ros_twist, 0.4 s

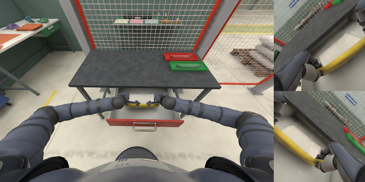R 483 -144 825, 4 1 -100, 100 9 4, 0, tips 15 35 125, 21 50 126, 5 50 125, -13 48 122, -28 88 110. L 486 74 825, 5 0 -100, -99 9 -5, 0, tips 15 -35 125, 21 -50 126, 2 -49 126, -13 -47 122, -27 -49 110. Base. Head 0 52. Camera 125 0 1430, 62 0 -79, 0 -100 0

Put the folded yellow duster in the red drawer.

right_twist: {linear: {x: -0.036, y: 0.000, z: -0.019}, angular: {x: -0.03, y: 0.20, z: 0.00}}
right_gripper: {position: 0.000}
right_thumb: {thumb_x: 0.000, thumb_y: 0.000, thumb_z: 0.000}
right_index: {index_x: 0.000, index_y: 0.000, index_z: 0.000}
right_middle: {middle_x: 0.000, middle_y: 0.000, middle_z: 0.000}
right_ring: {ring_x: 0.000, ring_y: 0.000, ring_z: 0.000}
right_little: {little_x: 0.000, little_y: 0.000, little_z: 0.000}
left_twist: {linear: {x: -0.042, y: -0.001, z: -0.020}, angular: {x: 0.01, y: 0.20, z: 0.00}}
left_gripper: {position: 0.000}
left_thumb: {thumb_x: 0.000, thumb_y: 0.000, thumb_z: 0.000}
left_index: {index_x: 0.000, index_y: 0.000, index_z: 0.000}
left_middle: {middle_x: 0.000, middle_y: 0.000, middle_z: 0.000}
left_ring: {ring_x: 0.000, ring_y: 0.000, ring_z: 0.000}
left_little: {little_x: 0.000, little_y: 0.000, little_z: 0.000}
cmd_vel: {linear: {x: 0.000, y: 0.000}, angular: {z: 0.000}}
head: {pan: 0.00, tilt: 0.00}
